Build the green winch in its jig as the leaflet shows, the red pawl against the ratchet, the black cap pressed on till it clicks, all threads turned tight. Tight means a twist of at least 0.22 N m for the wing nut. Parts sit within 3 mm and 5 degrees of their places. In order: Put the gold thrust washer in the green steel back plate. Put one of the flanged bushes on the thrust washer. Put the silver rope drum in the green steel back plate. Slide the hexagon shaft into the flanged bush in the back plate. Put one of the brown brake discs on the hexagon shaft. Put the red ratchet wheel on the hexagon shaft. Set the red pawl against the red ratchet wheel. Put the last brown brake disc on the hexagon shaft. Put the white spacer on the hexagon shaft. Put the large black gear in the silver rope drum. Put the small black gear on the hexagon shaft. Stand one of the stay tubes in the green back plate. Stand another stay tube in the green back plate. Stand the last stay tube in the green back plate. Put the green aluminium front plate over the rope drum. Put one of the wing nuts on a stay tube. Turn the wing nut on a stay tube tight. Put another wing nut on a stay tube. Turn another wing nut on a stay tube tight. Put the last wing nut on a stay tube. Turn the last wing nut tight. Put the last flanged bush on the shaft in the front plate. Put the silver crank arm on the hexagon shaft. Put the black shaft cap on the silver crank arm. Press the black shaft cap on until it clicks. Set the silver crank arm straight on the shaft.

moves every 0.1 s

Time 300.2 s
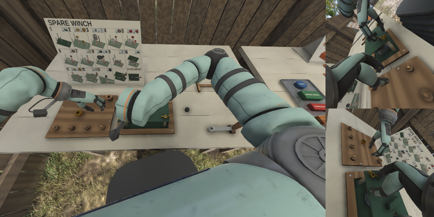C560 R471598297500600500433500574034t513517604i520564606m506562605e546557324 L434604307500600500404500471026t513480605i520441606m505441606e375567240

R508499486
R502497483i500495499
R499491487i500494499
R494486491i501494499
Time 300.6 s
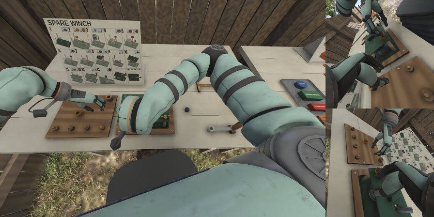C560 R472596291500600500434500575033t513517604i519563605m506562605e542554324 L434604307500600500404500471026t513480605i520441606m505441606e375567240

R478490496e482499496
R466497499i501499500e475509492
R476505502i501501500
R493510504i500502501
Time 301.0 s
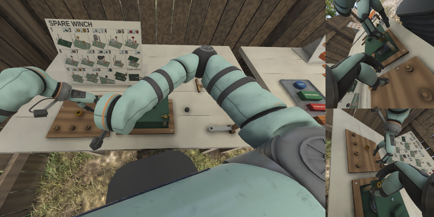C560 R462596292501600500433500575031t513517604i520559605m506562605e535555323 L434604308500600500404500471026t513480605i520441606m505441606e376568241

R509507511
R519501516i500501500
R521499513
R519499506
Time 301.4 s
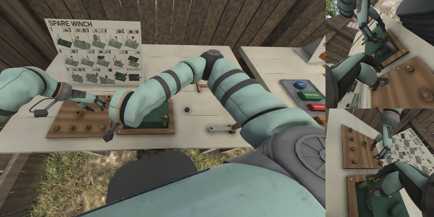C560 R467598297500600500433500574032t513517604i520561605m506562606e543558324 L434604307500600500404500471026t513480605i520441606m505441606e375568241

R516499497
R513499490
R508499486i499497500
R503497484i499495500
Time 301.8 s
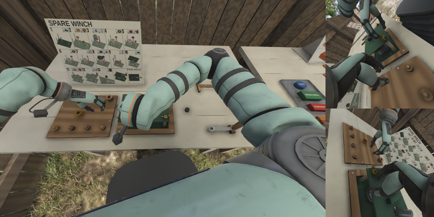C560 R472598294500600500433500575034t513517604i520565606m506562605e546557324 L434604307500600500404500471026t513480605i520441606m505441606e375568240

R499491487
R493486491i501494499
R478490496i501495499e481499496
R466497499
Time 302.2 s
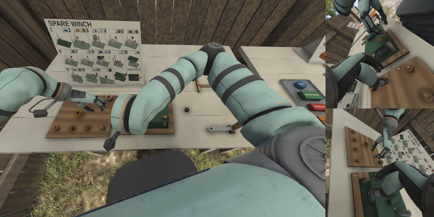C560 R468595291500600500434500575031t513517604i520560605m506562605e538553324 L434604307500600500404500471026t513480605i520441606m505441606e375568241

R476505501i500501500
R493510504i500503501
R509507511
R519501516
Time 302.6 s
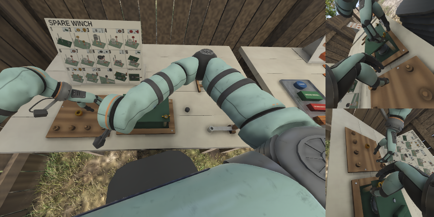C560 R463598294500600500433500575032t513517604i520561606m506562605e538557323 L434604307500600500404500471026t513480605i520441606m505441606e376568241

R521499513
R519499506
R516498497
R513498491i500498499
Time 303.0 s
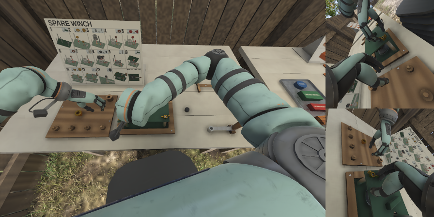C560 R471598297500600500433500574034t513517604i521565606m506562605e546558324 L434604307500600500404500471026t513480605i520441606m505441606e375568241

R508499486i499496499
R503498483e490499499
R499491486i500494499
R494486491i501493499
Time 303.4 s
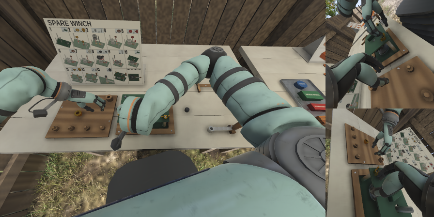C560 R472597291500600500434500575033t513517604i519563605m506562605e542555324 L434604307500600500404500471026t513480605i520441606m505441606e375567240

R478489496i501495499
R466497499
R475505502i501501501
R493510504i500503501
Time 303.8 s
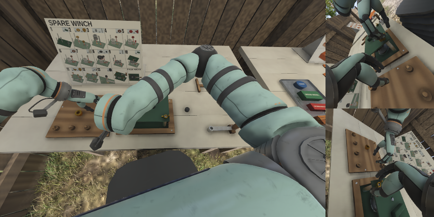C560 R462596292501600500433500575031t513517604i520559605m506562605e535555323 L434604307500600500404500471026t513480605i520441606m505441606e376568241

R509507511
R519501516e527512505
R521499513
R519499506
